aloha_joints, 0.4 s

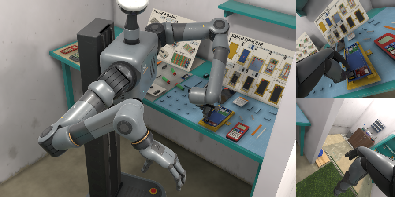R joints -36 55 63 136 83 -88 8, 350 -496 253, 0 0 -100, 100 0 0, 96, tips 17 -13 122, 29 106 123, 6 107 125, -18 107 121. L joints 94 42 -107 112 -101 99 -11, 398 139 36, 2 10 -99, -18 -98 -10, 0, tips 17 -36 122, 25 -60 125, 6 -44 75, -13 -41 66. Torso joints 664. Base. Camera 520 -1187 1026, -25 78 -57, 95 32 2
[1.638, 0.725, -1.867, 1.958, -1.770, 1.733, -0.189, 0.00, 0.017, -0.036, 0.122, 0.025, -0.060, 0.125, 0.006, -0.044, 0.075, -0.013, -0.041, 0.066, -0.621, 0.968, 1.105, 2.372, 1.445, -1.539, 0.133, 1.00, 0.017, -0.013, 0.122, 0.029, 0.106, 0.123, 0.006, 0.107, 0.125, -0.018, 0.107, 0.121, 0.664, 0.000, 0.000, 0.000]

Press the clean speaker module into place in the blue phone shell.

[1.632, 0.720, -1.874, 1.948, -1.775, 1.730, -0.196, 0.08, 0.018, -0.027, 0.126, 0.025, -0.059, 0.125, 0.006, -0.044, 0.075, -0.013, -0.041, 0.066, -0.618, 0.976, 1.101, 2.369, 1.445, -1.539, 0.138, 1.00, 0.017, -0.013, 0.122, 0.029, 0.106, 0.124, 0.006, 0.107, 0.125, -0.018, 0.107, 0.121, 0.664, 0.000, 0.000, 0.000]
